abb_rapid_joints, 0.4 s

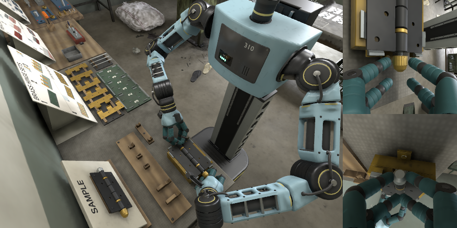R joints 31 38 -59 119 57 -60 -122, 386 22 881, 14 64 -75, -98 -1 -20, 15, tips 18 -15 130, 19 16 130, -19 5 126, -19 -5 126. L joints 42 43 -51 82 -85 106 -140, 386 207 862, -56 -38 -74, -79 -1 61, 24, tips 19 20 131, 19 -21 131, -19 -19 131, -19 19 131. Torso joints 716. Base. Camera 652 315 1565, -38 -49 -79, -79 61 1
T_ROB_R: MoveAbsJ [31.4,37.6,-58.7,118.9,56.6,-59.8,-122.5], vmax, fine, tool0;
T_ROB_R: g_MoveTo 14.6;
T_ROB_R: Set_thumb [18.4,-15.3,129.9];
T_ROB_R: Set_index [18.6,15.6,130.0];
T_ROB_R: Set_middle [-18.6,4.8,126.5];
T_ROB_R: Set_ring [-18.6,-5.4,126.3];
T_ROB_L: MoveAbsJ [41.9,43.3,-50.7,81.7,-84.6,106.5,-139.8], vmax, fine, tool0;
T_ROB_L: g_MoveTo 24.3;
T_ROB_L: Set_thumb [18.5,19.9,131.0];
T_ROB_L: Set_index [18.6,-20.6,131.4];
T_ROB_L: Set_middle [-18.6,-19.3,131.0];
T_ROB_L: Set_ring [-18.6,19.2,131.1];
Set_torso [715.6];
Set_base [0.0,0.0,0.0];

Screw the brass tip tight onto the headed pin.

T_ROB_R: MoveAbsJ [30.1,38.6,-59.3,121.0,52.5,-57.8,-121.9], vmax, fine, tool0;
T_ROB_R: g_MoveTo 0.4;
T_ROB_R: Set_thumb [18.5,6.8,119.0];
T_ROB_R: Set_index [18.6,-17.9,109.4];
T_ROB_R: Set_middle [-18.6,-15.3,113.0];
T_ROB_R: Set_ring [-18.6,15.2,112.8];
T_ROB_L: MoveAbsJ [48.3,42.9,-59.8,75.1,-76.8,106.7,-140.3], vmax, fine, tool0;
T_ROB_L: g_MoveTo 1.3;
T_ROB_L: Set_thumb [18.7,8.9,128.2];
T_ROB_L: Set_index [18.6,-3.7,125.7];
T_ROB_L: Set_middle [-18.6,-3.0,126.3];
T_ROB_L: Set_ring [-18.6,3.0,126.3];
